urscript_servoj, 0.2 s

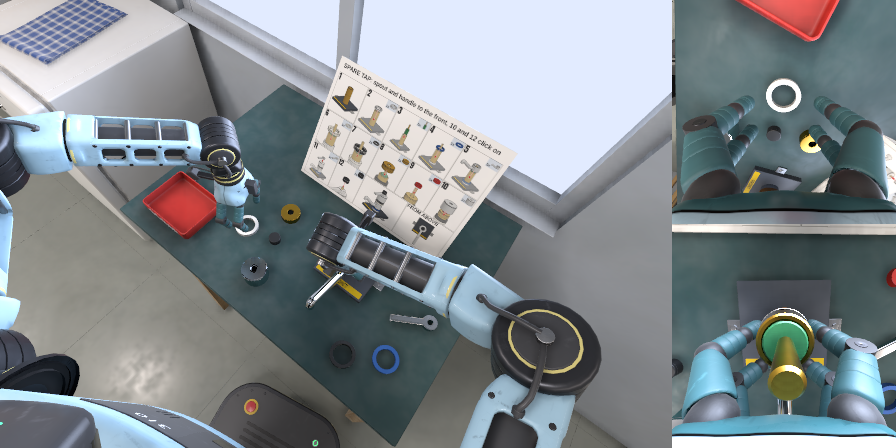R joints 96 14 -114 96 -108 69 10, 498 -23 58, 33 -8 -94, -21 -98 0, 40, tips 19 -27 130, 19 29 131, -19 15 129, -19 -13 128. L joints 99 51 -114 99 -87 72 59, 489 242 73, 0 0 -100, 98 22 0, 61, tips 19 39 131, 19 -38 131, -19 -38 131, -19 38 131. Torso joints 720. Base. Camera 193 -96 757, 46 17 -87, 43 -90 5
servoj([1.6736, 0.2481, -1.9917, 1.6681, -1.8767, 1.2054, 0.1687]) # right
rq_move(163) # right
set_thumb([0.019, -0.027, 0.130]) # right
set_index([0.019, 0.029, 0.131]) # right
set_middle([-0.019, 0.015, 0.129]) # right
set_ring([-0.019, -0.013, 0.128]) # right
servoj([1.7256, 0.8837, -1.9890, 1.7237, -1.5221, 1.2578, 1.0318]) # left
rq_move(117) # left
set_thumb([0.019, 0.039, 0.131]) # left
set_index([0.019, -0.038, 0.131]) # left
set_middle([-0.019, -0.038, 0.131]) # left
set_ring([-0.019, 0.038, 0.131]) # left
set_torso([0.720])
set_base([0.000, 0.000, 0.0000])

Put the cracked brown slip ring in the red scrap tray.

servoj([1.7120, 0.2722, -1.9475, 1.6783, -1.7985, 1.2434, 0.1155]) # right
rq_move(196) # right
set_thumb([0.018, 0.000, 0.120]) # right
set_index([0.019, -0.011, 0.113]) # right
set_middle([-0.019, -0.014, 0.112]) # right
set_ring([-0.019, 0.013, 0.113]) # right
servoj([1.8219, 0.9044, -1.9171, 1.7524, -1.4294, 1.3746, 1.0529]) # left
rq_move(116) # left
set_middle([-0.019, -0.039, 0.131]) # left
